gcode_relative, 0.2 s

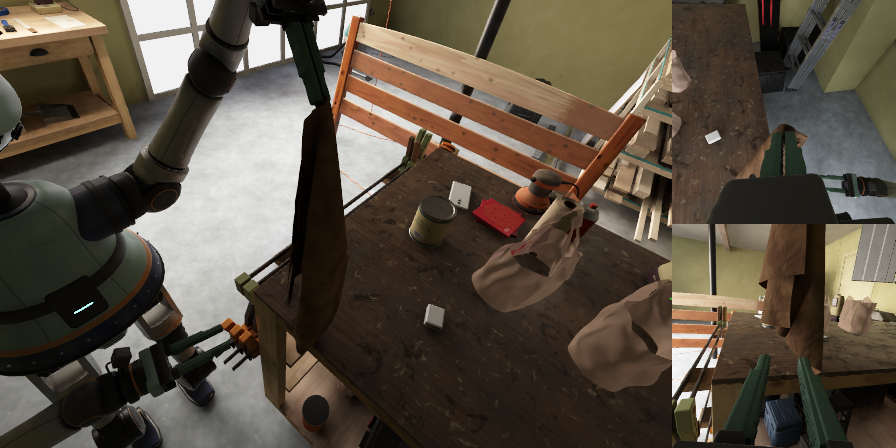R 386 146 1058, 28 96 0, 96 -28 1, 30. L 427 340 1525, 68 -23 -69, -15 -97 17, 2. Camera 699 21 1714, -39 59 -71, 76 64 12

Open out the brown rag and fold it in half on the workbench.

T1 G91 G1 X-10.0 Y-0.1 Z-0.9
T2 G91 G1 X0.3 Y-0.3 Z-0.4 A9.1 B-1.7 C-10.2 S0.0
